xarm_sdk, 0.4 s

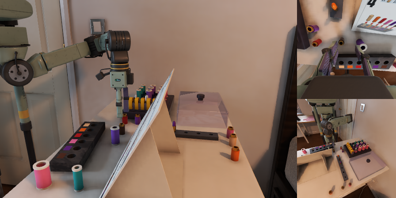R 684 -50 106, 0 0 -100, 12 -99 0, 51. Base. Camera 925 -797 377, -18 94 -28, 98 18 -1
arm.set_servo_cartesian([684.1, -50.2, 106.0, -180.0, 0.2, 6.8])
arm.set_gripper_position(360)
base.move(0.0, 0.0, 0.0)

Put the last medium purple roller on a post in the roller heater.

arm.set_servo_cartesian([675.4, -106.2, 97.2, -180.1, -0.1, 3.1])
base.move(0.2, -0.1, 0.0)
